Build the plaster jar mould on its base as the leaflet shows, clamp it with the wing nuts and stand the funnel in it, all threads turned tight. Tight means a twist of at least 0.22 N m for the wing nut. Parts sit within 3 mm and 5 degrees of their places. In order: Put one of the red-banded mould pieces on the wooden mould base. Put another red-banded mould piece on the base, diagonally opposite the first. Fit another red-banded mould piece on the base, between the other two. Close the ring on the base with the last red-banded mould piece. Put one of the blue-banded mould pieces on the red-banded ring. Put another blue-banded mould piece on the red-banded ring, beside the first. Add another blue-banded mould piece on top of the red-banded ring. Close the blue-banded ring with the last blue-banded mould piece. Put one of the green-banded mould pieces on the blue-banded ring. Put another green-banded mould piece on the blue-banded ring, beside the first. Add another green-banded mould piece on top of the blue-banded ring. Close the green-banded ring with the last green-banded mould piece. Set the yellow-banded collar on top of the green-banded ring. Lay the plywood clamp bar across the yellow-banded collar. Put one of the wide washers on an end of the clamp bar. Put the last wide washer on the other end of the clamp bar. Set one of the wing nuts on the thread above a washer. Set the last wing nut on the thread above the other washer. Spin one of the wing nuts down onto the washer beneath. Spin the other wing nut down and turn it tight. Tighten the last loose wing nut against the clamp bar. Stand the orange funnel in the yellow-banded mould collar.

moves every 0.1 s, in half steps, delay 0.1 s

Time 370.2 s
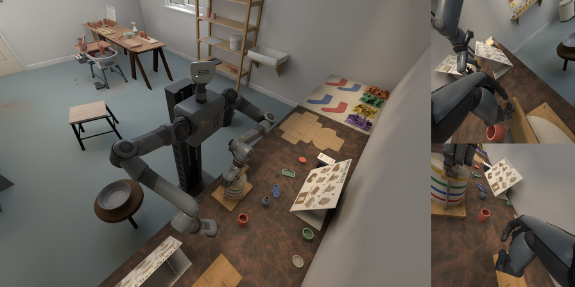C546 R496728325500600500600500509007t517530608i525563609m506544575r487540566e411635366 L521722389500600500567500574011t517473624i525435625m506456575r487460567e587680481

L498504499500560500500t501488497i499509497m500500498r500500498
L497498497500574500500t500497499i500504499m500500501r500500499
L498498499500576500500t500494499i499509498m500500499r500500498
L497498501498578499500t500490497i499513496m500500497r500500497
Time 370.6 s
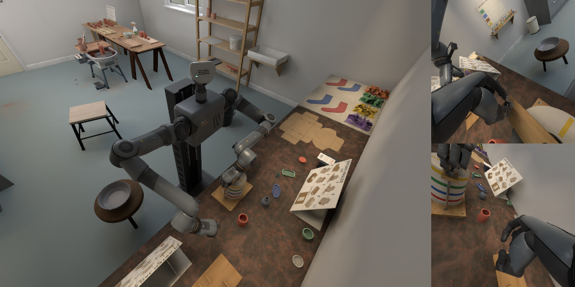C546 R496728325500600500600500509007t517530608i525563609m506544575r487540566e411635366 L521724389500600500590500544004t518466623i525437624m506456574r487460566e586678475

L497500501498578499500t499494499i499508498
L497500501501576498500t500498500i500504499m500500497r500500497
R502500501 L497500501501576498500m500500497r500500497
L499500504501578498500t499498499i500503499m500500497
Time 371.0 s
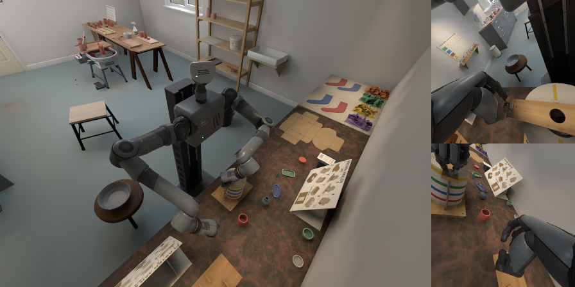C546 R496728325500600500600500509007t517530608i525563609m506544575r487540566e411635366 L520723389500600500599500487004t518467623i525438625m506456571r487460563e579676463

L499500504501578498500t498498499m500500497r500499498e454476446
L498502506500578500500t497498499i500503499m500500499r500499500e456454445
L498502506500578500500i500502499e456438447
L498500506501578498500t496496499i500503499m500500501e452432452
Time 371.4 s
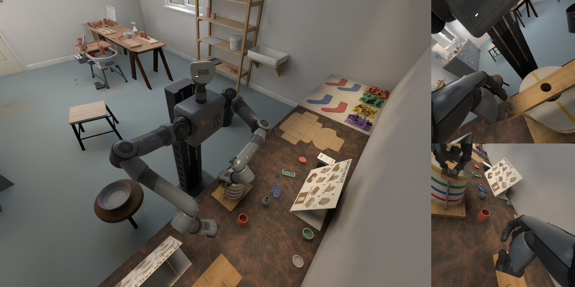C546 R496728325500600500600500509007t517530608i525563609m506544575r487540566e411636366 L520723389500600500575500434006t519469623i525437625m506456568r487459560e569670451

L501500504501572498500t496493498i500505499m500500499r500500499e454438460
L501502504500544500500t496490497i500507498m500500498r500499498
R499498502 L499502502500516500500i499508498m500500497r500499497e488486492
Lt495491498
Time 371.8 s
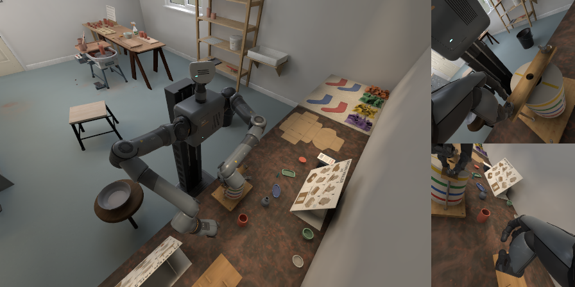C546 R496728325500600500600500509007t517530608i525563609m506544575r487540566e411635366 L519723390500600500537500407007t520470623i525438625m506456567r487458559e561658443

Li499507498m500499498
L499500502500506500500t494492498i500506498r500499499
L499502502498526499500t494493498i500504499e488488492
L501502504498548499500t494494498i500503499e474476483
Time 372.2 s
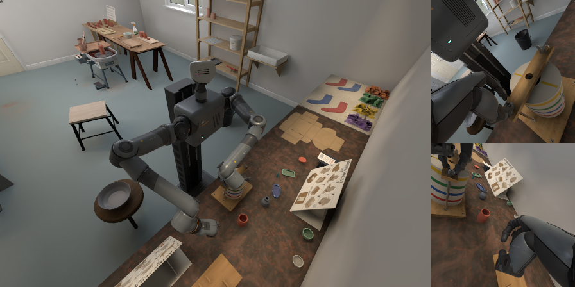C546 R496728325500600500600500509007t517530608i525563609m506544575r487540566e411635366 L519723390500600500535500406007t520470624i525438625m506455564r486457557e560657442

L499502504501558498500t495495498i500503499m500500501r500501501e469470480
Re501498498 L499502504501554498500m500501502r500501502e469468484
L499502504500534500500t494494498i500504499
L501502503500514500500t492490497i500507498
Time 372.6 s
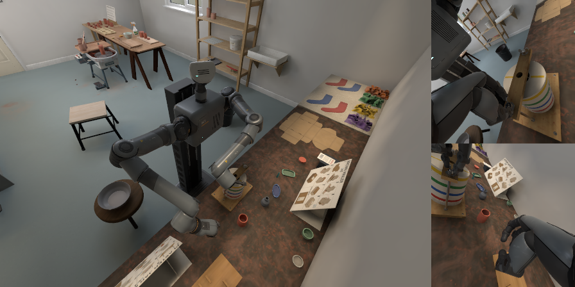C546 R496728325500600500600500509007t517530608i525563609m506544575r487540566e411635366 L519723390500600500499500400008t522470623i525437625m506455565r487458558e554651439

Lt496487497i499511496m500500499r500500499
Li499512496m500499498
L499502502500506500500r500499498
L501502503500526500500i499511497
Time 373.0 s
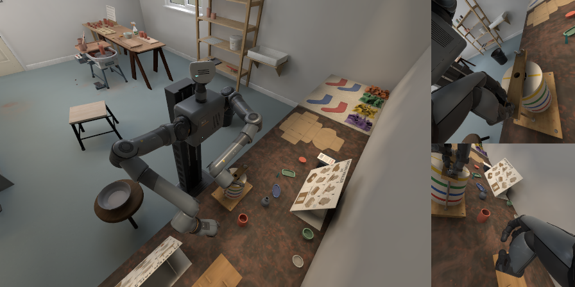C546 R496728325500600500600500509007t517530608i525563609m506544575r487540566e411635366 L519723390500600500493500400007t523470624i525438624m506456565r487458558e553651439

L501502503498548499500e492492498
L501502503498558499500t495489497i499510497
L501502503500556500500t494490497i499509497m500500499
L501502503500538500500t493492498i499507498
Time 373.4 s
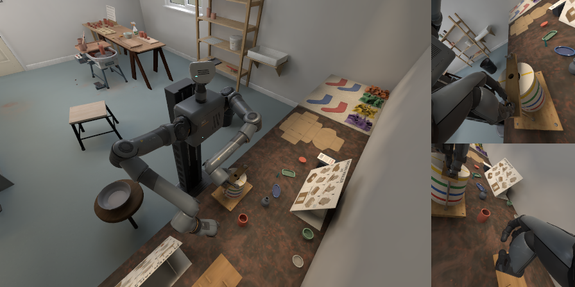C546 R496728325500600500600500509007t517530608i525563609m506544575r487540566e411636366 L519723391500600500466500406007t525470624i525438625m506455564r486457557e552649438

Lt492493498i499506498m500500501
Lr500501501
hold
L501502498500498500500t494493499m500501501r500501502e494492498
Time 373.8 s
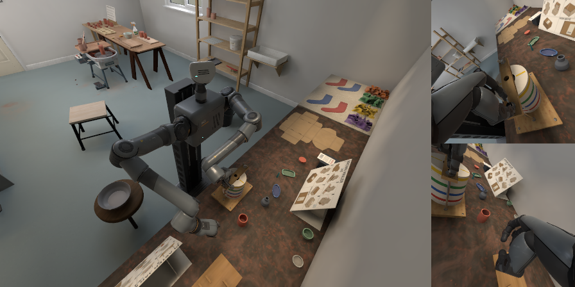C546 R496728325500600500600500509007t517530608i525563609m506544575r487540566e411635366 L520723391500600500452500412008t526471624i525437625m506455564r486457557e552649438

L501502498500468500500t494495499i500504499m500501503r500501503
L501500498500442500500t494499500i500500499m500500506r500501505
L501492498500458500500t494503500i500497500m500500506r500501506
L500480500500486500500t494503500m500500506r500500506
